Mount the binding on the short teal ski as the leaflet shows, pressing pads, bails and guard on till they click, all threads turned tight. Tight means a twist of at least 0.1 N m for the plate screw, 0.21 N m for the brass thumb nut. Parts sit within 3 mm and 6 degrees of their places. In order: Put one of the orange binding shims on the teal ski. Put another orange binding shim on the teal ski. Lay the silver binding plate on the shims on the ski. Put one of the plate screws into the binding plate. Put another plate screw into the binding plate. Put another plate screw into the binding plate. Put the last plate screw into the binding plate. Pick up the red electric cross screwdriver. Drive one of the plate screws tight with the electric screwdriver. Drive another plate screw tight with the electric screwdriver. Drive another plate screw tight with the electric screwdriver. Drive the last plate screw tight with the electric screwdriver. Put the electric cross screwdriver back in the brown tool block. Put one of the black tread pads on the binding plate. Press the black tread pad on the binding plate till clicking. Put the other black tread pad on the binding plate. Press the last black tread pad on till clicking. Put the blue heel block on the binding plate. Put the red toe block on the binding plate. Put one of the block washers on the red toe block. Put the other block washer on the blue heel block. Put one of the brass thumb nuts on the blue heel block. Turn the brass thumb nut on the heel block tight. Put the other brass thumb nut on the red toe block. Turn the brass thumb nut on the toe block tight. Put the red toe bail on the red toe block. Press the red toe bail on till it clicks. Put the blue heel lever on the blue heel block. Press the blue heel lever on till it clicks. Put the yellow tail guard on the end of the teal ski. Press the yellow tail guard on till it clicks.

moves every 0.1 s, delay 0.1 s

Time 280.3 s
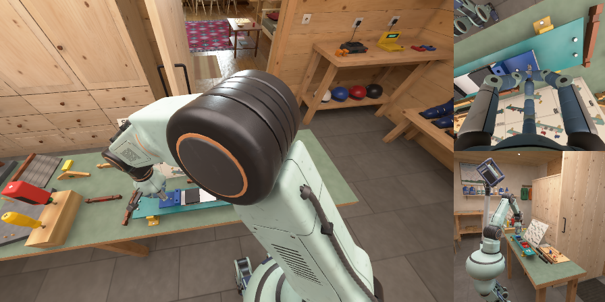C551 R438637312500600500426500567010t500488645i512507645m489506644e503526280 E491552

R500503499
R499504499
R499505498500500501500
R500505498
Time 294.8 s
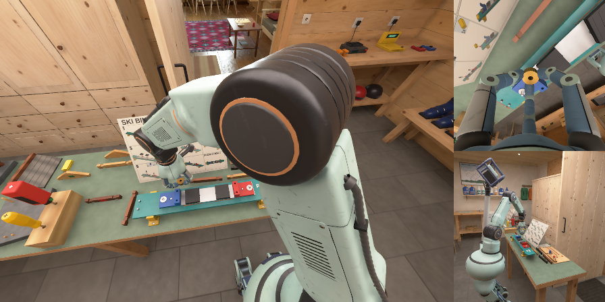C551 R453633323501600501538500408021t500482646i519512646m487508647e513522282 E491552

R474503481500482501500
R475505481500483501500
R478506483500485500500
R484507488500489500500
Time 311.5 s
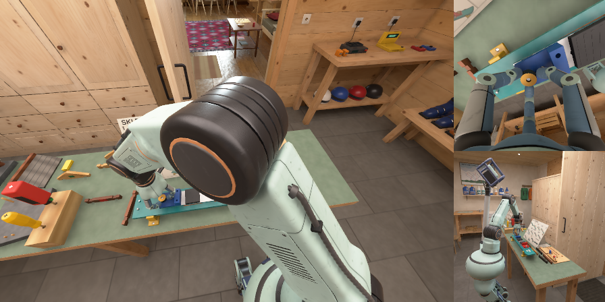C551 R438643311500600500571500429028t500478646i519511646m482511646e501528281 E491552

R500500500t500499500i496498500
Ri496498500m499500500
Rt500504498i497498498m504498498
Rt500509497i493496496m509495496
R500500500500504500500t500508498m508496497
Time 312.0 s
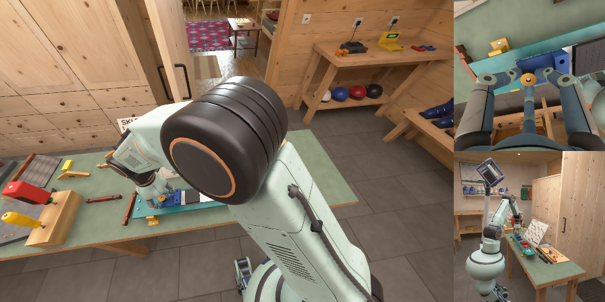C551 R438642311500600500578500438025t500478646i516509647m482510647e501528281 E491552

R500500500500523500500t500507498i492496496m509495496
R499500500500543499500
R499500500500552499500t500507497i491496496
R500500500500555500500t500508497i490496495m510493495
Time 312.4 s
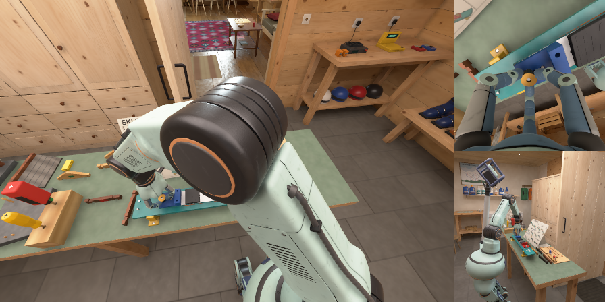C551 R438643311501600499554499416022t500480646i516509646m484510646e501528281 E491552

R500500500501555500500i488495494m511492494
R500500500501556500500t500509496i487495493m512491493
R500500500501556500500i487495494
R500500500500556500500
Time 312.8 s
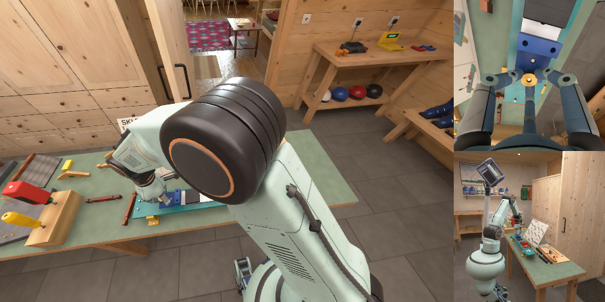C551 R438643311501600499475500403022t500481646i516509646m484510646e501528281 E491552

R500500500500555500500m511491494
R500500500500556500500
R500500500501556500500
R500500501501556500500
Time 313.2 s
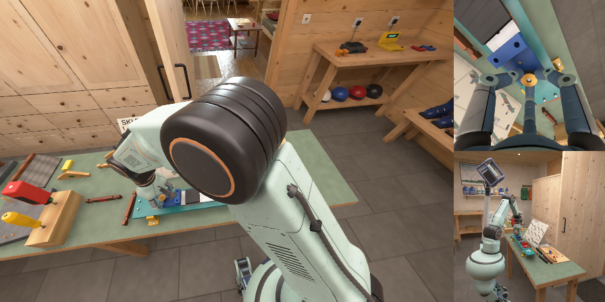C551 R438643311500600499412500453022t500481646i516509646m484510646e501528281 E491552

R501500500500556500500
R501500500500556500500
R501500500500556500500
R501500500501556500500i487496494m512491493
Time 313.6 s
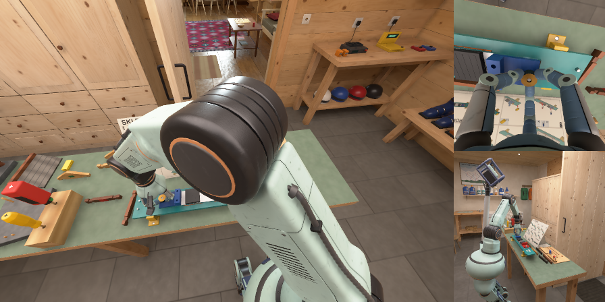C551 R438643311500600500406500533022t500481646i516509646m484510646e501528281 E491552

R501500500501555500500
R501500500500555500500
R501500500500555500500
R501500500500555500500
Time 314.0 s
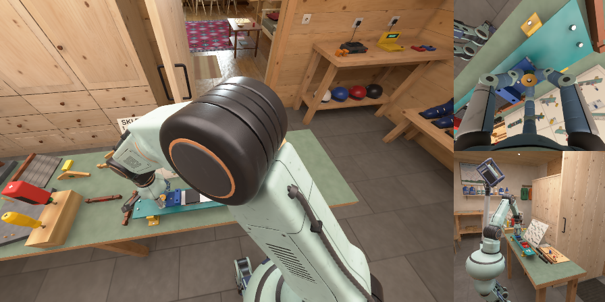C551 R438643311500600500461500592022t500481646i516509646m484510646e501528281 E491552

R501500500501556500500i487497495
R501500500501556500500
R501500499500557500500
R501500500500557500500i486496494
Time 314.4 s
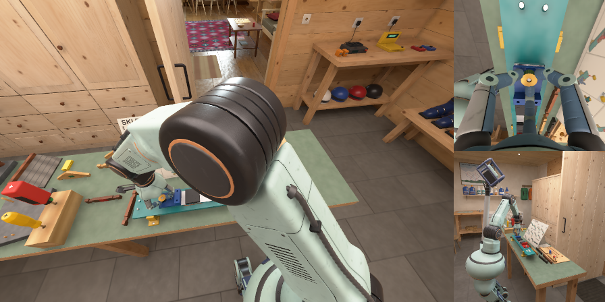C551 R438643311501600501541499591022t500481646i516509646m484510646e501528281 E491552

R501500500500556500500
R501500499501556500500
R501500499501556500500
R500500499500552500500t500507497i490498495m509493495
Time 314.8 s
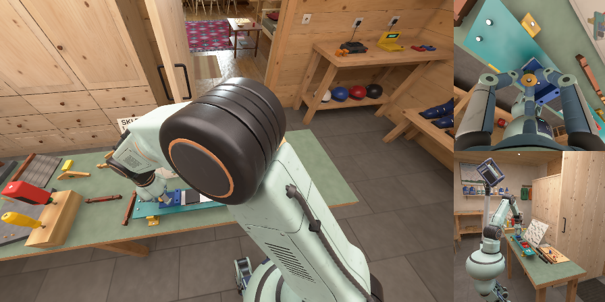C551 R438643311501600500595499531022t500481646i516509646m484510646e501528281 E491552

R500500499500532500500t500502499i496499499m503498499
R500500499500512500500t500499500i501500500m499500500
Rt500497500i503502500m497501500
Rt500495500i504503500m495502500
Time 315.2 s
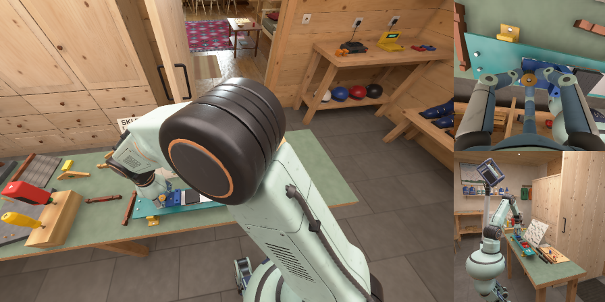C551 R438643311501600500598499481024t500480646i517509647m484511647e501528281 E491552

Rt500494500i505504500m494503500
Rt500496500m496502500
Rt500499500
R500500500500496500500
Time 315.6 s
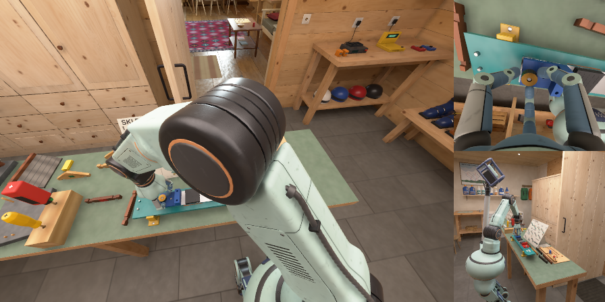C551 R438643311501600500598499481036t500474646i522513647m478513646e501528281 E491552

R500500500500477500500
R500500500500457500500
R500500500499448500500
R500500500499445500500
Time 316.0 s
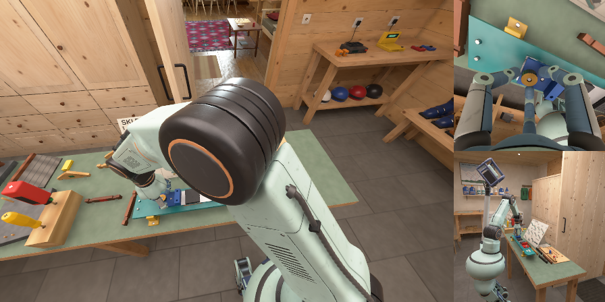C551 R438643311501600500599499514037t500474646i523513647m478513646e501528281 E491552

R500500501499445500500
R500500500499444500500
R500500500499445500500
R500500500500444500500
